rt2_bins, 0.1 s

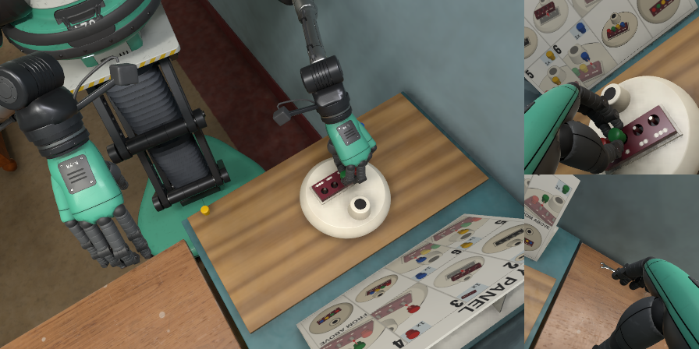R 501 -20 341, 0 0 -100, 100 0 0, 96, tips 15 -12 123, 21 106 124, 4 106 125, -13 107 122, -28 104 102. L 452 354 81, 3 -2 -100, -99 -14 -2, 9, tips 14 -36 123, 24 -60 125, 6 -59 125, -10 -43 56, -22 -42 51. Base. Camera 805 133 863, -48 7 -88, 38 92 -13

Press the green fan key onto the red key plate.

0 128 128 128 128 128 128 0 128 128 128 128 128 128 128 128 128 128 128 128 128 128 128 128 128 127 128 128 128 255 128 128 128 128 128 128 128 128 128 128 128 128 128 128 128 128 128 128
